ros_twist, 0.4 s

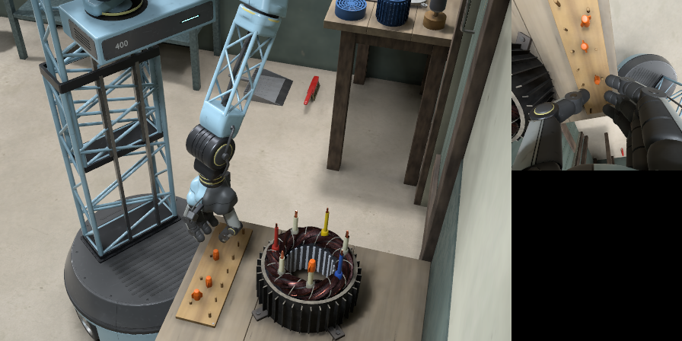R 564 -68 915, 0 0 -100, -94 -34 0, 25, tips 0 -25 175, 30 23 178, 0 23 178, -30 23 178. Base. Camera 1483 -677 2140, -57 46 -68, 62 78 1

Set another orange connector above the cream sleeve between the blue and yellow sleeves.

twist: {linear: {x: -0.002, y: 0.001, z: -0.082}, angular: {x: 0.00, y: 0.01, z: 0.06}}
gripper: {position: 0.025}
thumb: {thumb_x: 0.000, thumb_y: 0.000, thumb_z: 0.000}
index: {index_x: 0.000, index_y: 0.000, index_z: 0.000}
middle: {middle_x: 0.000, middle_y: 0.000, middle_z: 0.000}
ring: {ring_x: 0.000, ring_y: 0.000, ring_z: 0.000}
cmd_vel: {linear: {x: 0.000, y: 0.000}, angular: {z: 0.000}}
